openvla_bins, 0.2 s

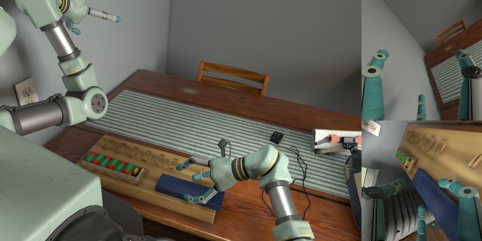R 24 174 793, -82 29 49, 48 82 32, 78, tips 0 -47 147, 41 23 147, -41 24 147. L -268 -331 830, 24 -22 94, 93 33 -16, 142, tips 0 82 147, 71 -41 147, -71 -41 147. Camera 675, 9 -83 -55

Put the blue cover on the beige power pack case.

127 135 132 128 128 128 124 128 130 128 126 127 128 131 127 128 128 128 128 128 128 128 255 128 128 128 128 128 128 128 128 128
